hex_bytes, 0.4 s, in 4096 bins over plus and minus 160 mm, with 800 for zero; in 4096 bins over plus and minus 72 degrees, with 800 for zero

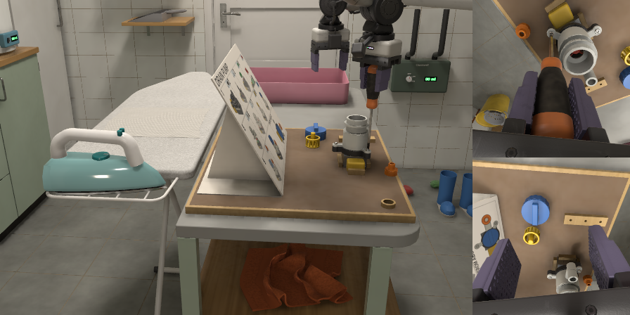R 258 305 1433, 0 100 0, 99 0 14, 70. L 315 289 1153, 0 100 0, -66 0 75, 29. Base. Camera 523, -1 38 93, 100 1 0

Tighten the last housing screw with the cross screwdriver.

80080080080080080041C8037FF7F280B8068A1FF8800800800
